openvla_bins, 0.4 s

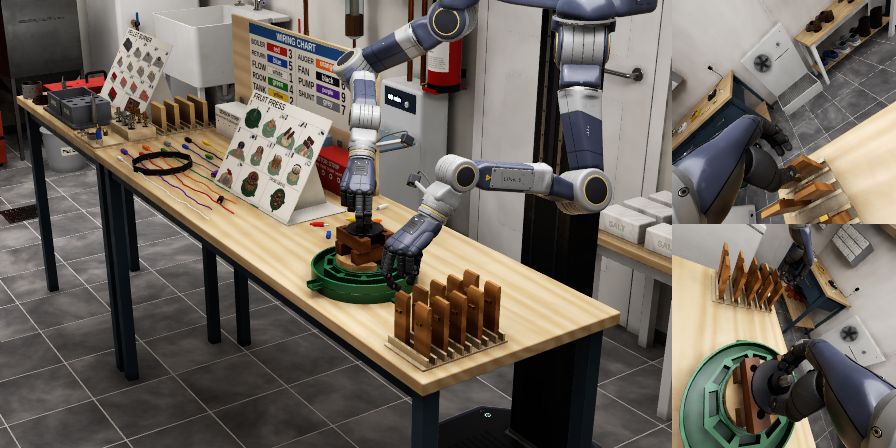R 65 -8 2255, -1 93 37, -12 37 -92, 42, tips 16 19 124, 24 75 125, 7 75 125, -10 40 58, -22 40 54. L 131 112 1950, 0 93 37, 84 -20 50, 21, tips 15 -29 124, 24 -65 125, 6 -65 125, -10 -40 66, -21 -39 60. Base. Camera 979, -1 -93 -37

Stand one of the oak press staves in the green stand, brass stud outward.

128 122 126 128 128 128 113 127 128 128 128 128 128 128 128 128 128 128 130 129 127 131 128 128 128 128 128 128 55 128 128 128 128 128 128 128 128 128 128 128 128 128 128 128 128 128 128
